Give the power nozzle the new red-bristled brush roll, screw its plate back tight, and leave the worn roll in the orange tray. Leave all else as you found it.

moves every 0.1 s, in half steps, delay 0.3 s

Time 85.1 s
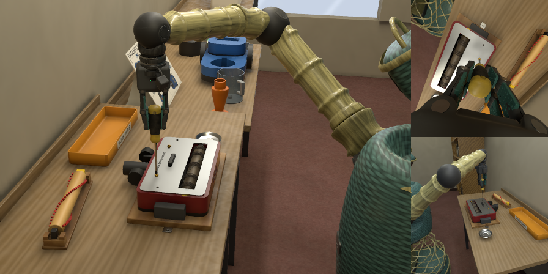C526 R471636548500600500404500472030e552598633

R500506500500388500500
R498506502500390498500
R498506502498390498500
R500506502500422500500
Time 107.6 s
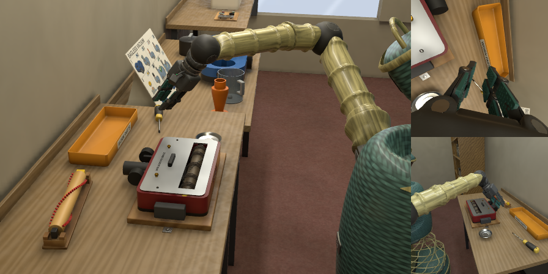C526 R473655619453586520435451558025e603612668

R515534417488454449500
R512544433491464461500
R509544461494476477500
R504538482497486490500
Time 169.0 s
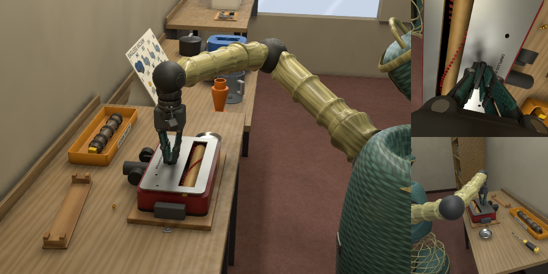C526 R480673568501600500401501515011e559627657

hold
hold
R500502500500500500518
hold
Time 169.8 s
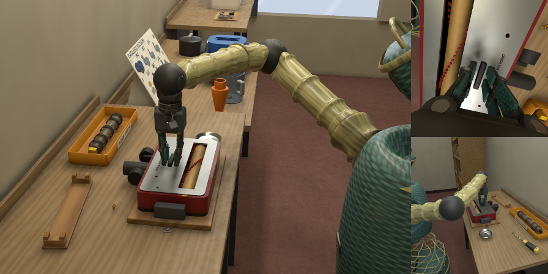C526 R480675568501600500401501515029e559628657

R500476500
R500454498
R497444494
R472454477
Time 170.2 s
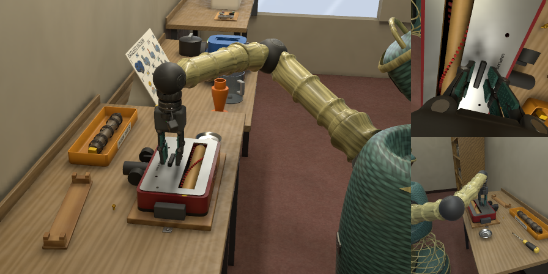C526 R480672568501600500401501515030e559627657

R444470457500500502496e450482453
R421486437499500506500
R412496430
R408504428499500506500
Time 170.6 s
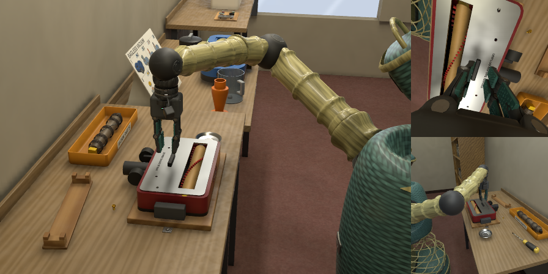C526 R474663564500600500401500515029e554622651

R408520428
R417544437500500500500
R432568448500500498500
R455582466500500498500
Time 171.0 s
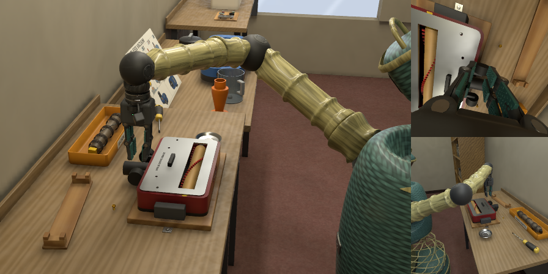C526 R454663549497600500401498515026e538619635

R475582482e471542487
R491566493500500500500
R496544498
R500520498
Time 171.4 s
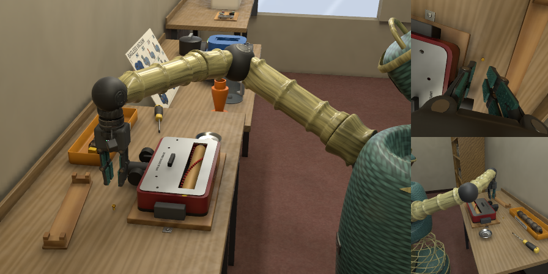C526 R443681541500600500401500516026e528626626

R502506498
hold
hold
R500516500
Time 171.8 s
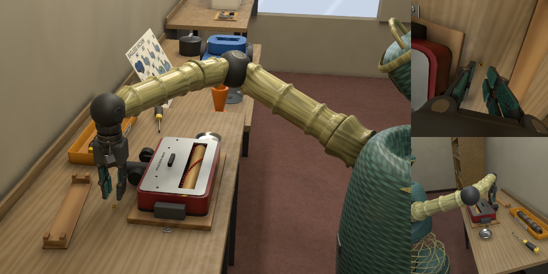C526 R443685541500600500401500515026e527629626

R500532500
R500536500
R500528500
R502514500
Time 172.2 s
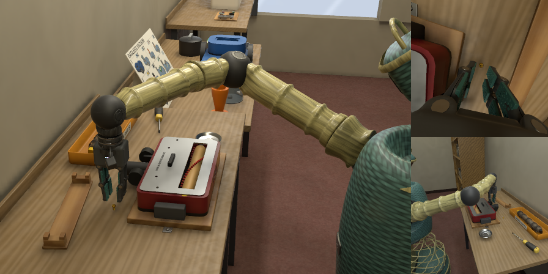C526 R443689541500600500401500515026e526630627

hold
hold
R500500498500500500483
hold
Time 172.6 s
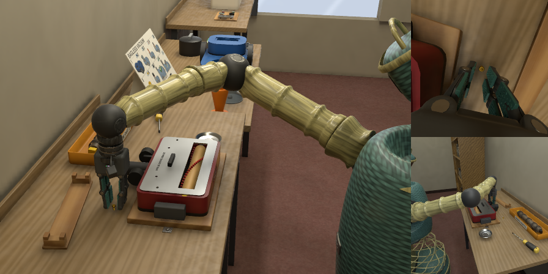C526 R443693541500600500401500515026e526632627

R500500500
hold
R500498500
hold
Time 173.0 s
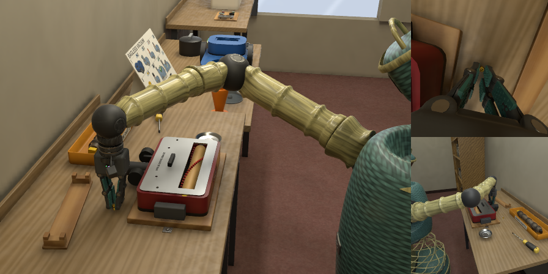C526 R443693541500600500401500515010e526632627

hold
R500496500
R500490500
R500484498
R500476498
R500460500
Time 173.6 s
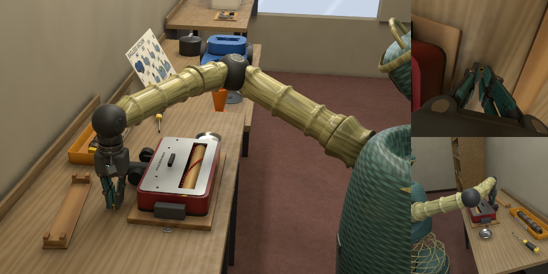C526 R443692541500600500401500515010e526631627

R502444500
R508428501
R516420505
R537428515
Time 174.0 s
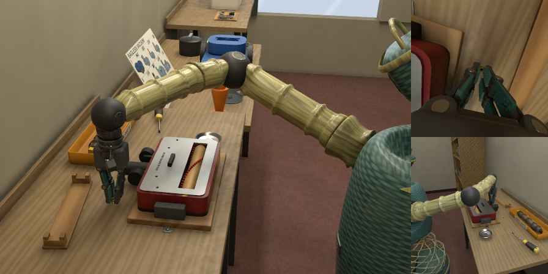C526 R443685541500600500401500516010e527628626

R558444523
R574468531e546492552
R579488533
R579504533
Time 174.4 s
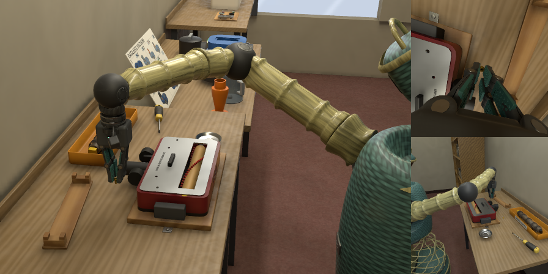C526 R449670543500600500401500515010e533621630

R576508529
R553520519
R527528510
R510522503
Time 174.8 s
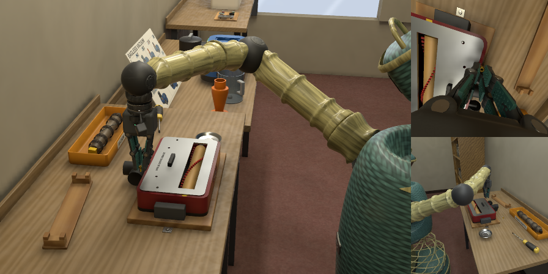C526 R468668551499600500401499515010e544621642

hold
hold
hold
hold
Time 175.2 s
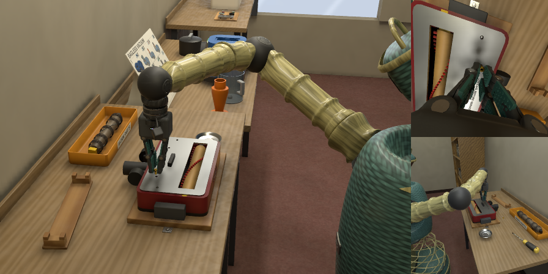C526 R471672552500600500401500515010e546623645

R500500500
hold
R500502500
hold
R500504498
R500504498
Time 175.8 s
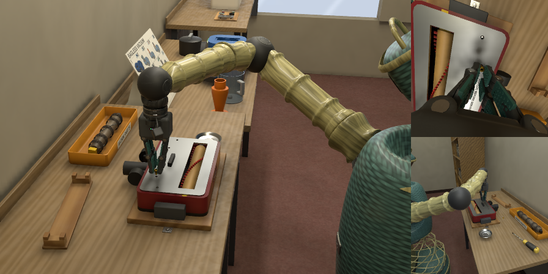C526 R471672552500600500401500515010e546623645

R500504498
R500504500
R500504500
R500504500
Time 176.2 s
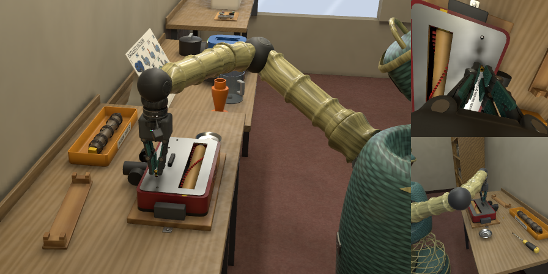C526 R471673552500600500401500515010e546623645

R500504498
R500504498
R500504500
R502504500
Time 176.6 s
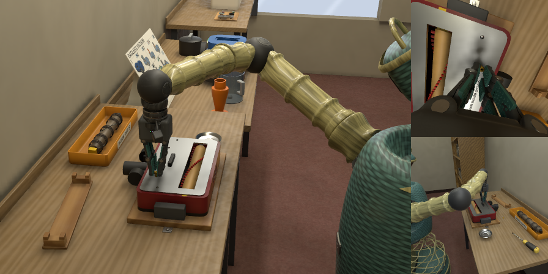C526 R471674552500600500401500515010e546623645

hold
R500500500
hold
hold
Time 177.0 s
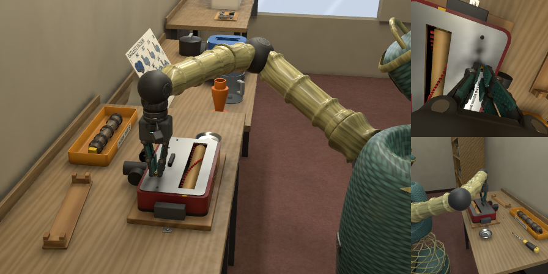C526 R471674552500600500401500516010e546623645

hold
hold
hold
R500500500500500500516
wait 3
R500498498
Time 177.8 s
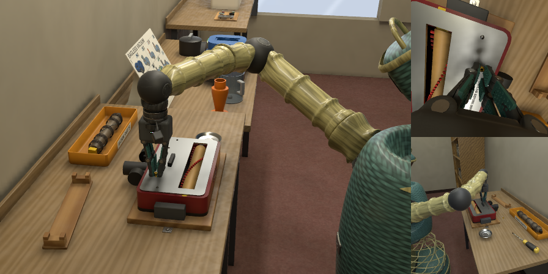C526 R471674552500600500401500515016e546624645

R500494498
R500488500
R500476500
R500466504500500502500
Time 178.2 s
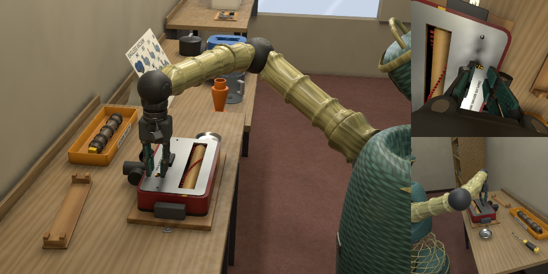C526 R471674552500600500401500515026e546623645

R494450520501500512500
R486444545502500524500
R475454574502500544500
R465472597505500559500
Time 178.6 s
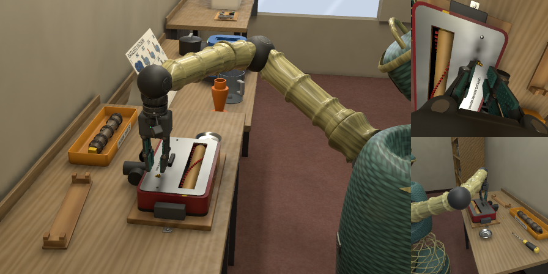C526 R471668553498600500401498515026e549620646

R464486609509500557500e586538576
R464494611512502545500e575544565
R464500609512502525500
R466504609510502505500
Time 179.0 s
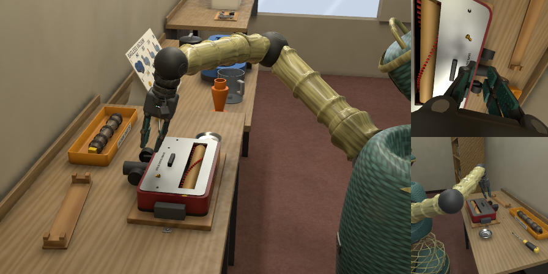C526 R464659574461592504409460514026e565624660

R469514608505502486500
R471534600500502472500
R475560584494502455500
R483580561489500443500e447522481
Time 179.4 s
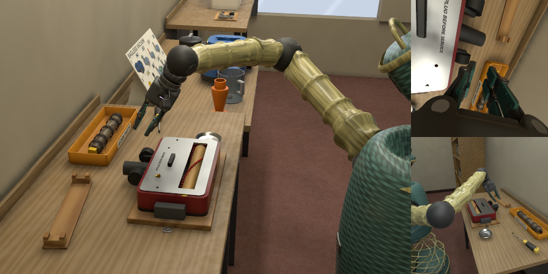C526 R458660594453588510413452512026e574630666

R491584533488500449500
R497578516489500463500
R502558504494500479500
R500536498499500492500
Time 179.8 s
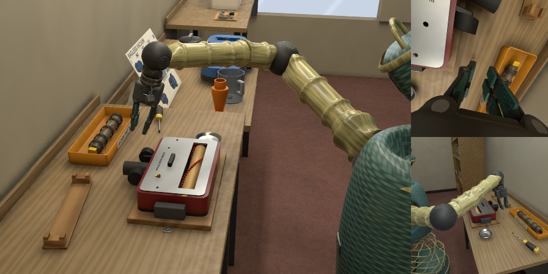C526 R454674611486599504402486515026e566634664

R500516498
hold
R502500498
R500500498
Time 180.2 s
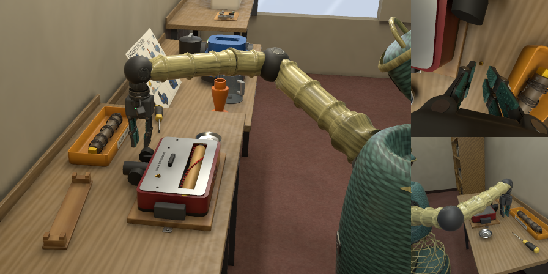C526 R454685613500600500401500515026e562637663

R500504498
R500518498
R500532498
R500534498
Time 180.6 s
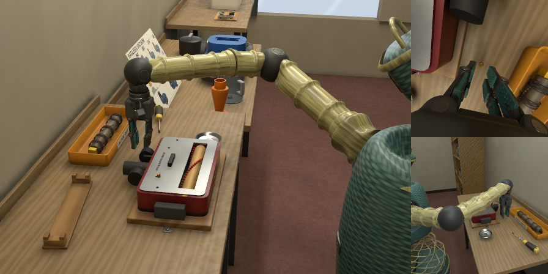C526 R454685613500600500401500515026e562637663

R500526498
R502512498
hold
hold
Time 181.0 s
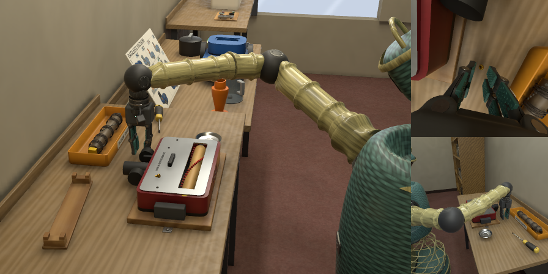C526 R454692612500600500401500515026e562639663

R500498500500500500483
hold
hold
hold
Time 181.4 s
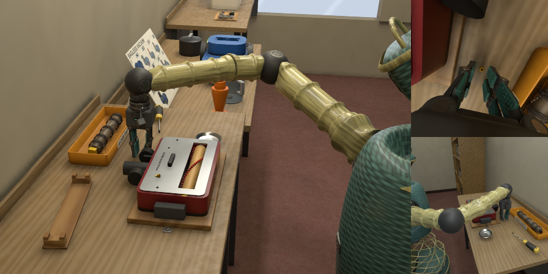C526 R454693612500600500401500515026e563639664

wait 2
R500496498
R500490498
R500484498
R500476498
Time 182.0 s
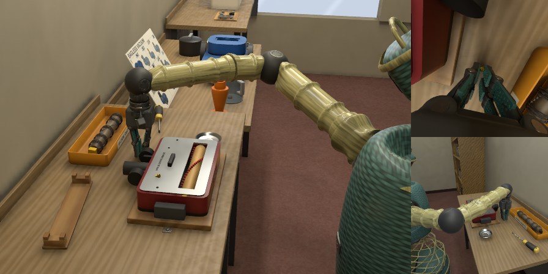C526 R454692612500600500401500515010e563639664

R500460498
R500442498
R505426494
R513418489e503476492
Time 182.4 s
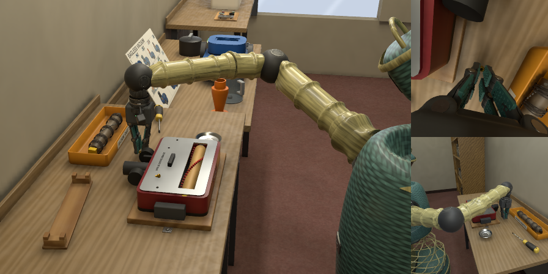C526 R454687612500600500401500515010e563637663

R532426477
R549444464
R564466451500500498500
R569488446
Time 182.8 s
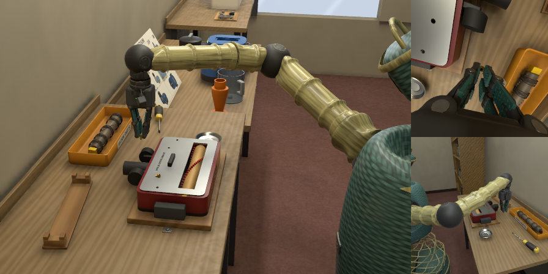C526 R457671610499600500401499515010e564632662

R569502448
R564508453
R545520466
R524528480
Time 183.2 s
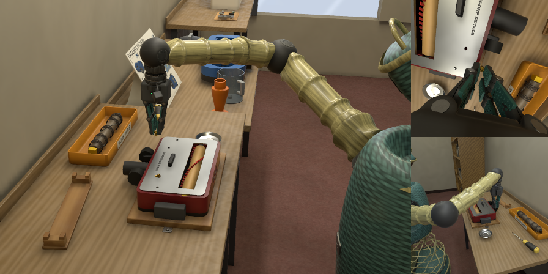C526 R471667599499600500401499515010e570630664

R507520493
R502508498
hold
hold
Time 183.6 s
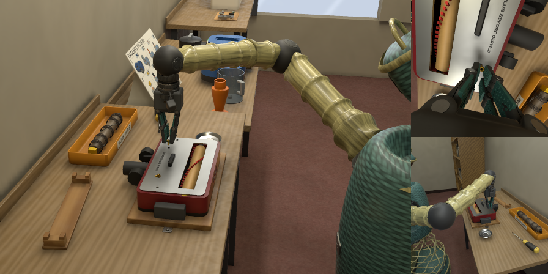C526 R478671594500600500401500515010e572631666

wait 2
R500502498
R500504498
R500506500
R500504500
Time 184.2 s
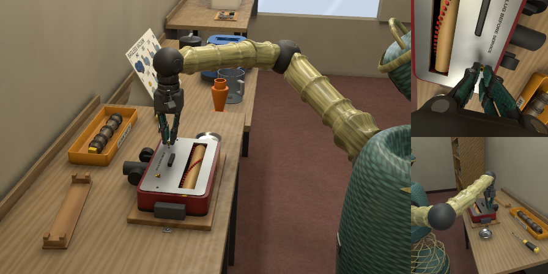C526 R478672594500600500401500515010e572631666

R500504500
R500504498
R500504498
R500504498
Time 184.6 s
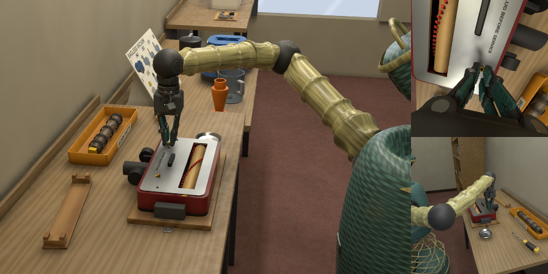C526 R478673594500600500401500515010e572631666

R500504498
R500504500
R500504500
R500504500500500500497
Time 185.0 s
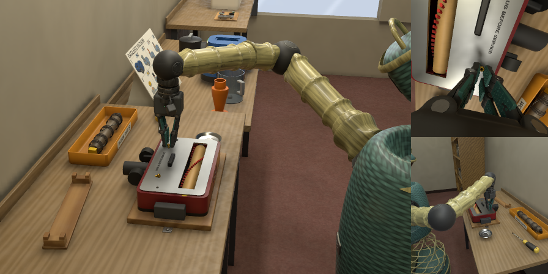C526 R478674594500600500401500515010e572632666

hold
R500500500
hold
hold
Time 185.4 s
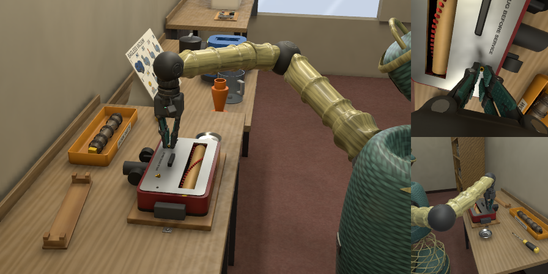C526 R478675594500600500401500515009e572632666

hold
hold
hold
R498500500500500500516
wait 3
R500498498
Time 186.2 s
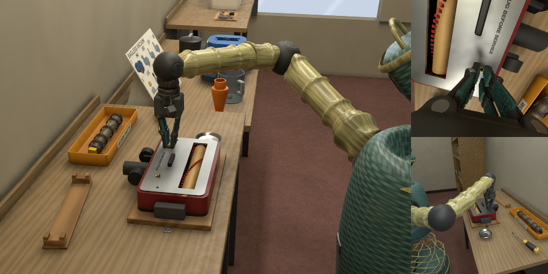C526 R478675594500600499401500515014e572632666

R500494498
R500486498
R500474498
R501466492502496500500
